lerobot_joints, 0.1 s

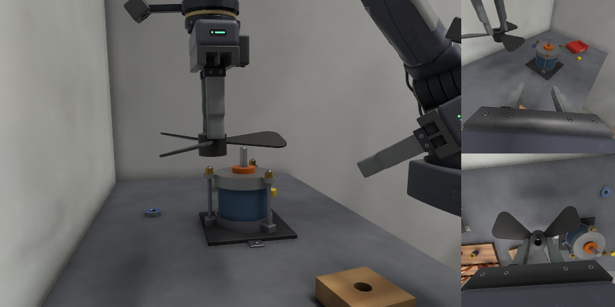R joints -16 55 -11 49 -11 81 25, 629 -134 202, -1 0 -100, -24 -97 0, 35. L joints 21 43 40 123 -42 -8 -23, 443 -35 157, 35 -77 -53, -91 -41 0, 56. Torso joints 489. Base. Camera 790 268 235, -41 -90 -15, -91 42 -1
{"right_j1.pos": -16.2, "right_j2.pos": 55.0, "right_j3.pos": -11.4, "right_j4.pos": 48.6, "right_j5.pos": -10.6, "right_j6.pos": 80.6, "right_j7.pos": 25.5, "right_grip.pos": 32, "left_j1.pos": 21.1, "left_j2.pos": 43.4, "left_j3.pos": 40.0, "left_j4.pos": 123.3, "left_j5.pos": -41.9, "left_j6.pos": -7.5, "left_j7.pos": -23.3, "left_grip.pos": 51, "t1.pos": 489.5, "forward.pos": 0.0, "left.pos": 0.0, "turn_left.pos": 0.0}

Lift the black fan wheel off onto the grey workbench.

{"right_j1.pos": -15.8, "right_j2.pos": 60.5, "right_j3.pos": -11.2, "right_j4.pos": 45.9, "right_j5.pos": -10.2, "right_j6.pos": 77.7, "right_j7.pos": 26.4, "right_grip.pos": 0, "left_j1.pos": 21.2, "left_j2.pos": 43.4, "left_j3.pos": 40.0, "left_j4.pos": 123.3, "left_j5.pos": -42.0, "left_j6.pos": -7.5, "left_j7.pos": -23.2, "left_grip.pos": 51, "t1.pos": 489.5, "forward.pos": -0.2, "left.pos": 0.0, "turn_left.pos": 0.0}
